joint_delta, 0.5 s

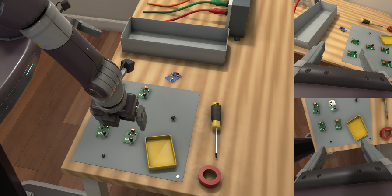R joints -21 17 43 90 40 28 76, 407 21 197, 2 33 -94, 100 0 2, 94. L joints 108 48 42 125 -80 -63 139, 208 366 145, 87 16 -46, 17 -99 -1, 94. Torso joints 798. Camera 621 -531 890, -18 67 -72, 97 24 -2

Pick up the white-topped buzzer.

R500501499499498501501500 L405444490532567535494438
